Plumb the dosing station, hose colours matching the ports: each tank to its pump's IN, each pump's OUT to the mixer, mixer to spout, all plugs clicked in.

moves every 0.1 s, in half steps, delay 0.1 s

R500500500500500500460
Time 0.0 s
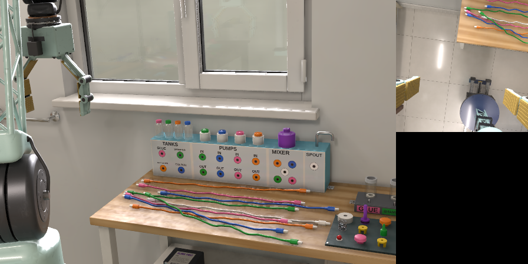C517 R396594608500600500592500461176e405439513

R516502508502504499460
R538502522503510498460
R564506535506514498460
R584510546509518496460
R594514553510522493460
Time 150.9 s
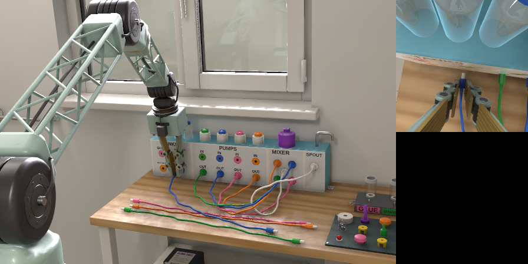C517 R470681712507598516592500461013e443535601

R508502519
R509502520
R508500521
R510500525504500499500
R510498525
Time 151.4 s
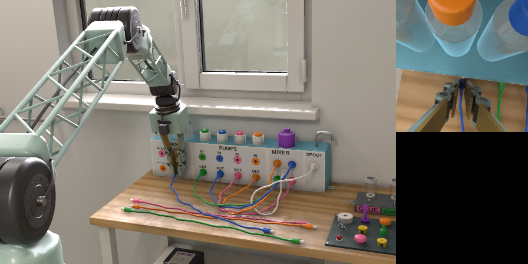C517 R471681716507599515592500460013e443541602

R512498531506500498500
hold
R509496523
R509496523
R508496521
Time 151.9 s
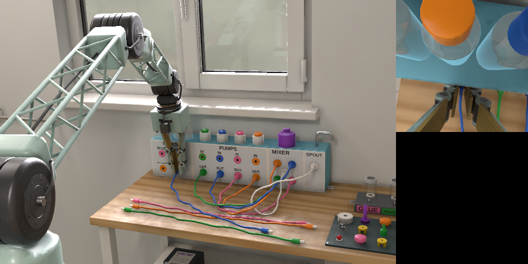C517 R472681718506599514591500460013e444544603

R501498509
R498502497
R497502495
R498500494498500501500
hold
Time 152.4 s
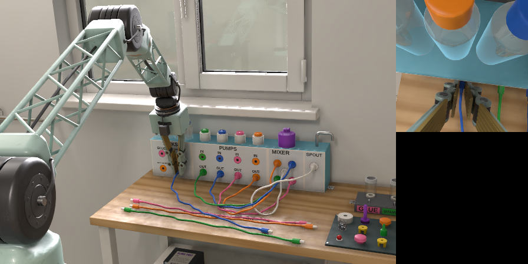C517 R472681717508598519592500460013e443539602

hold
R498498497499500498510
R498498497497500500500
R497496495
hold
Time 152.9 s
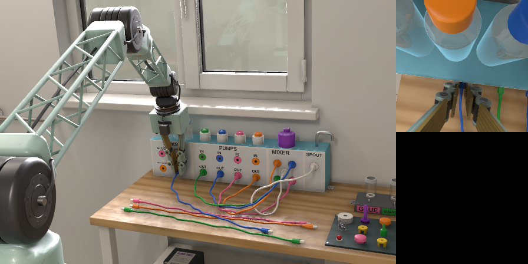C517 R472681717508598517592500460017e443540602

R500498500
R502494499
R499472488500504500500
R497448478500508500500
R502430462500518500500
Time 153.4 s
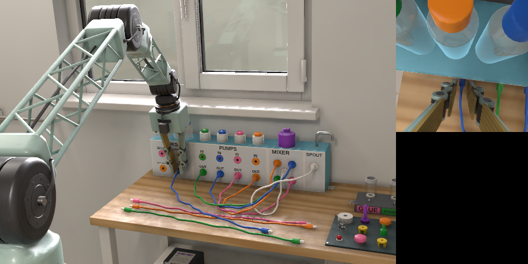C517 R471678716508598516591500459023e443537601

R512428448498530501500
R521434439498534501500
R527448437496536501537
R533464435496538501500
R538470432496538501500
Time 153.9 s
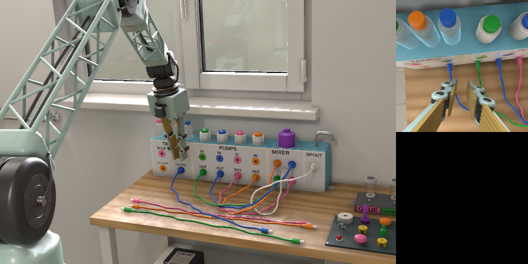C517 R475661702512598515577501437023e443515592

R542476424496538501500
R544480417496538501500
R548484412496538501500
R551488410497538500500
R553494406496538501500
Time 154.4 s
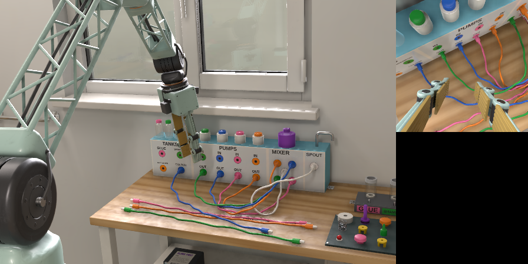C517 R486654680515598510550501413060e448499581

R555496405496538501500
R555498405496536501500
R555502405494536499500
R556506406494538499500
R555508408496538501500
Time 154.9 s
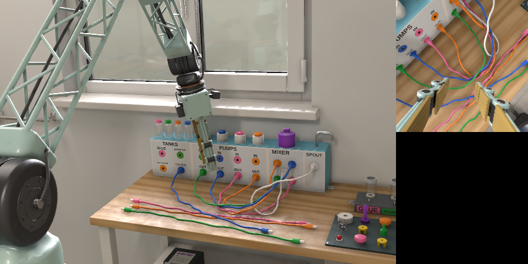C517 R501653654517598505517502401060e456489570

R553512411496538501500
R550514415496538501500
R546518423497538500500
R544522430496538498500
R540528435494538499500
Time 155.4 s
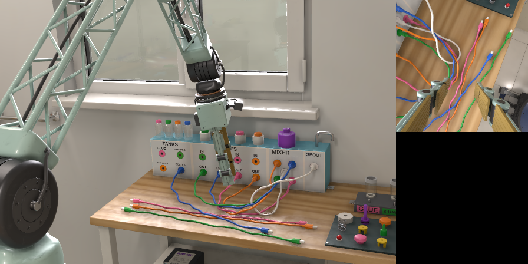C517 R515656631517599498480502402060e466484562

R537532442497536500500
R536538447497534500500
R534542454497532500500
R529542468499522498500
R521534481499512498500
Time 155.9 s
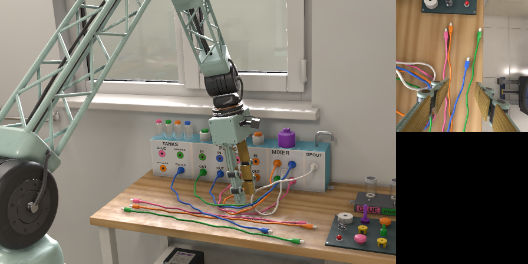C517 R525666615515599491448500414060e476489560

R510518493
R503506498
hold
R500500500500500500500
hold
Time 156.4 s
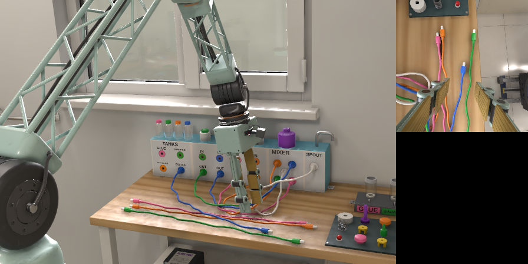C517 R528670612515598490444500417060e479492561

hold
R500512500503500505462
R501526502507500510500
R506544501510500515500
R507556500513498518500
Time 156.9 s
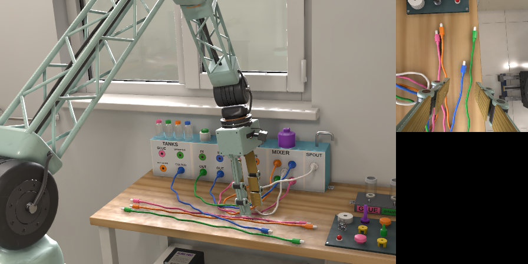C517 R528673612511599492444500417055e482493561

R509558496512498516500
R506552498
R503536498505500504500
R502524499
R507510507
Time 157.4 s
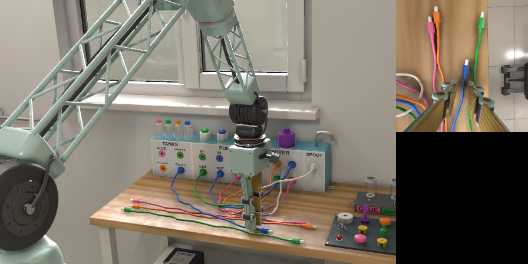C517 R530687612500600499445500417022e492503562

R510504517
R506500508
R497500495
R494500492
hold
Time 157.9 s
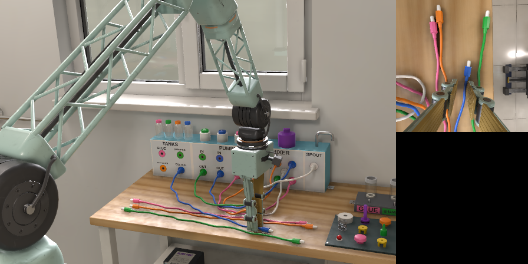C517 R531688613500600500445500417022e493504562

hold
R503500493
R510500486
R516498481495500493500
R522498482490500485500
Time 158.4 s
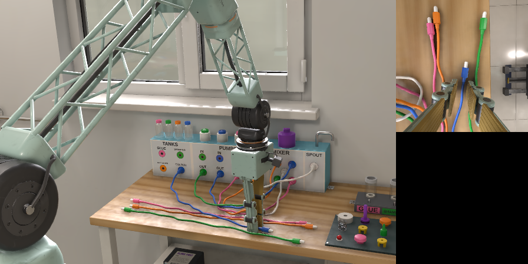C517 R531688612501600500445500417022e494504561

R517498490486500480500
R513498494486500480500
R505498497491500487500
hold
hold
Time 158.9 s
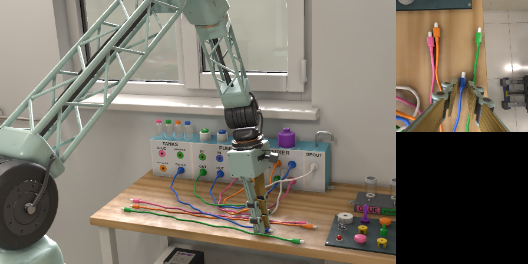C517 R535688609513599491444500417022e489504565

hold
R501500502499500498478
hold
R500500500
hold
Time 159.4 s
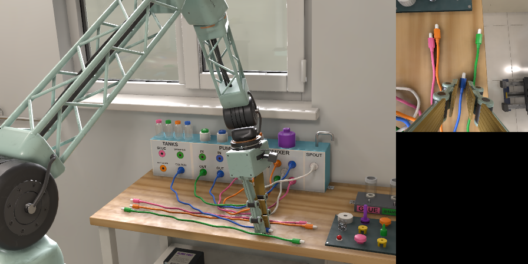C517 R535688609514598490444500417014e488504565

hold
hold
R500496500
R498472501500498500500
R496442505500494500500
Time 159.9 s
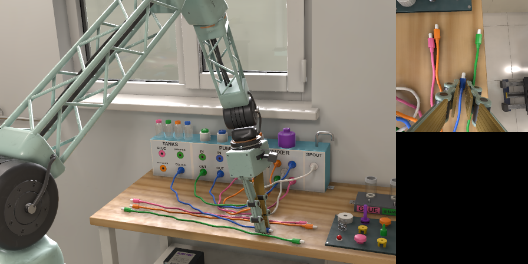C517 R536687609514598490444500417013e488504565

R492414516500484500500
R488404528498476501500
R483410539498470501500
R480426548498464501500
R476442556498462501500
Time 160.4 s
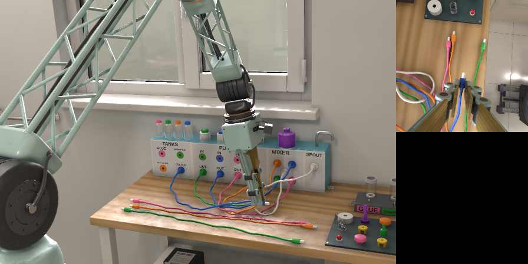C517 R533666614516598494460501408013e480489559

R474452557498462501500
R475462562501462502500
R474468567503462500500
R472476571503462500500
R469482574501462502500
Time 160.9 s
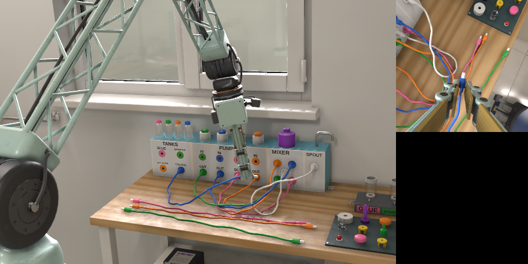C517 R526653631517599499496499400013e471485560

R470488575501462502500
R471490580503462500500
R471494580504462499500
R471500580504462499500
R472504578503462500500
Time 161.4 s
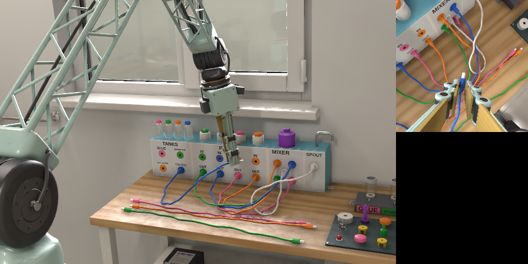C517 R517649652516599504532499405013e465489567

R473506576503462500500
R473510573503462500500
R475514572504462499500
R477518565503464500500
R481520563504462502500
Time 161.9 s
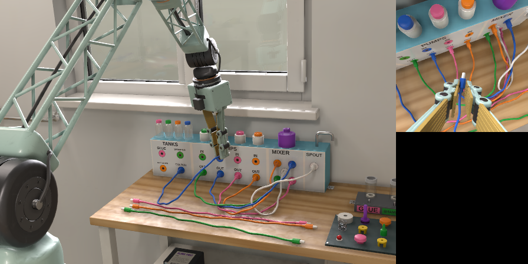C517 R510651673514599509564498423013e462499576

R481524560504462502500
R484530558504462499500
R490540559504464499500
R496546557503468500500
R503546547503478500500
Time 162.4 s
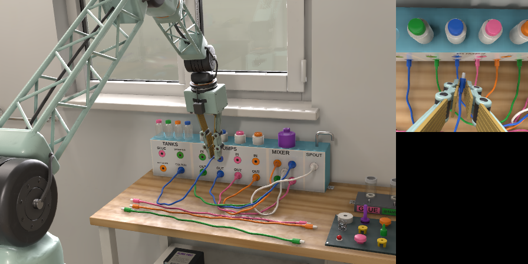C517 R505658689509599513587499451013e462512585

R508536531506490501500
R506520515
R505506504503500500500
hold
hold
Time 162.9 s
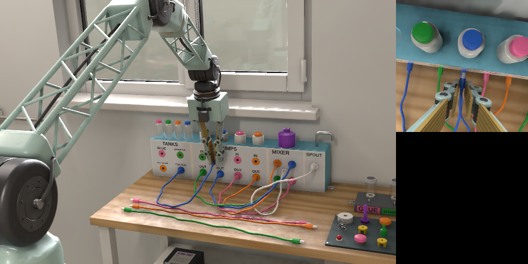C517 R506666697507599515592500460013e464522589

hold
hold
R502500506
R504500512
R507502517
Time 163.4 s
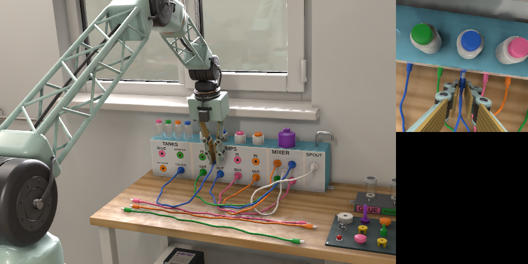C517 R506666698507599515592500460013e464523589

R508502519
R511500522
R510500525503500498500
R510498525
R511498526506500498500
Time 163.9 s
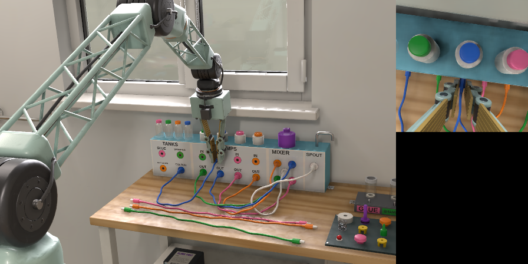C517 R508666701506599514592499460013e465529591

R509496523
R510496525
hold
R509496523
R503498508
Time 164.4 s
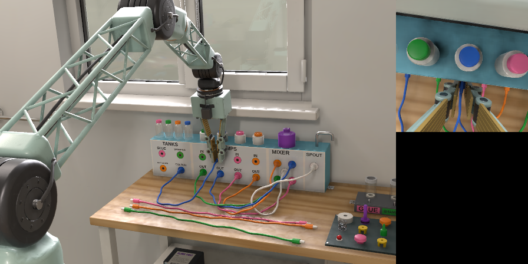C517 R508666702506599512592500460013e465531592

R498500494508500497500
R497500492
hold
hold
R498498494498500501510
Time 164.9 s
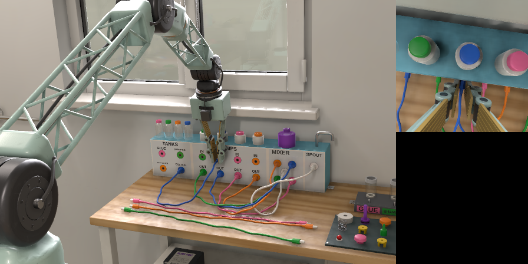C517 R508666702507598516592500461013e465527591

R498496494
hold
hold
R500496500
R499494498
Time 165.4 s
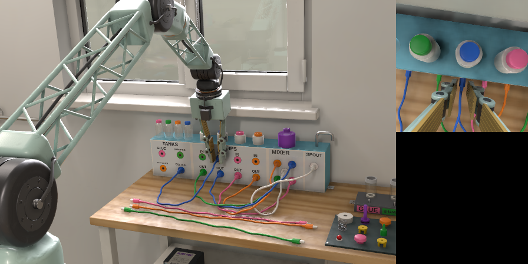C517 R508666701507598516592500461023e465526590

R493474490500498500500
R485456479500492500500
R473446465500480500500
R464454459498470501500
R457470460496464501500
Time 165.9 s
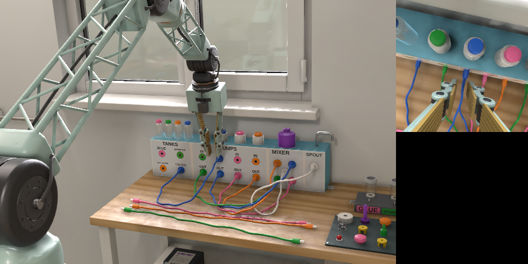C517 R503656695506598517596500471023e463516586

R457484464496464501537
R456494465497464502500
R456494465498464501500
R453498465498462501500
R451500466497462502500
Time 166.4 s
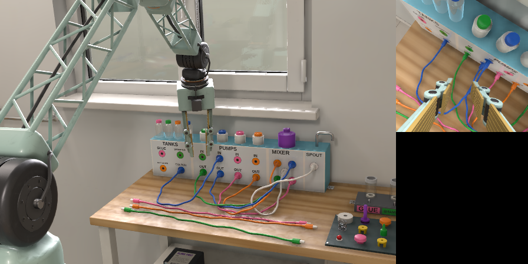C517 R491652685501598518600499505050e458503580

R450500464497464502500
R447500464497464502500
R447500464497464502500
R449504463497464502500
R449508463500464503500
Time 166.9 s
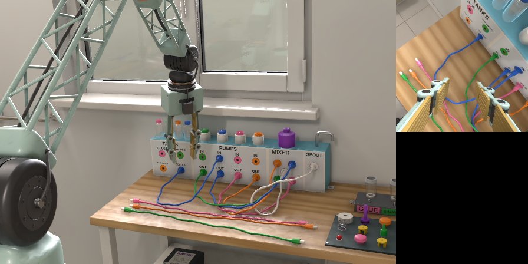C517 R477653675494599516592499539060e453495576

R447508464500464503500
R447512464497464502500
R449514465497464502500
R454516469497464502500
R455520471498462501500
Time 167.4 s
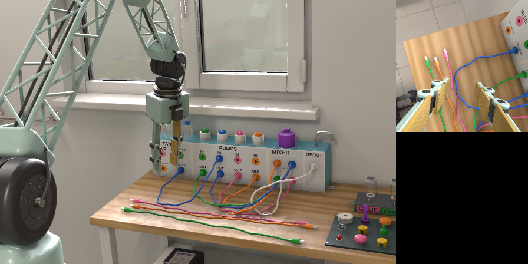C517 R463656665489598513573499569060e448490574

R456528472498464501500
R456532472498464501500
R457540477497466502500
R458544483498470501500
R467542491498478501500
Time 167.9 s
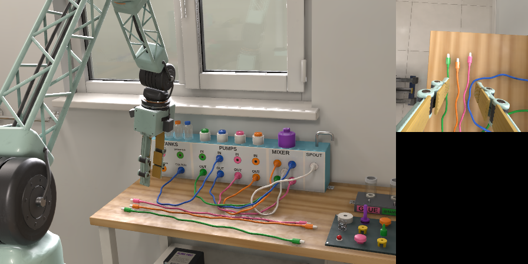C517 R451665659485599508546499589060e444491576

R476536497498488501500
R488520501
hold
R502498499501500502500
hold
